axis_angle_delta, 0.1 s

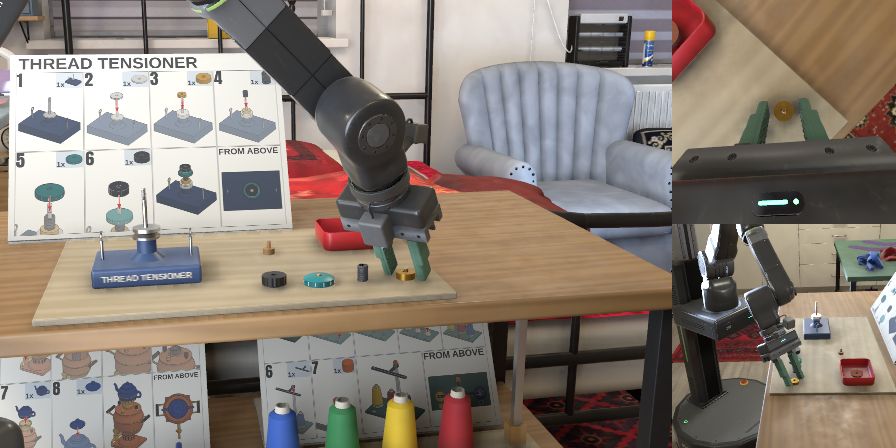R 653 -274 25, 51 -6 -86, -12 -99 -1, 35. Camera -282 -607 328, 88 40 -24, 42 -91 0

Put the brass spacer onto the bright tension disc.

position: 0.0 0.0 0.0; rotation: -0.73 -0.66 0.17 0.1; gripper: 0.0
